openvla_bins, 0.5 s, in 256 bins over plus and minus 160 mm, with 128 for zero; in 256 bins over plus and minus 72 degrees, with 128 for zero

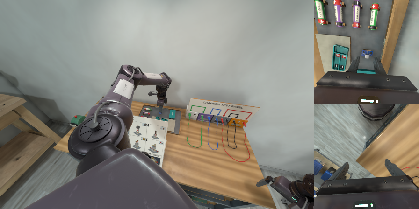R 517 411 470, 0 73 68, -57 -56 60, 110. L 33 34 892, 0 73 68, 22 -67 71, 42. Base. Head 55 43. Camera 705, 0 -73 -68

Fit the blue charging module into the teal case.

128 128 128 128 128 128 255 128 131 132 128 129 129 80 128 128 128 128 128
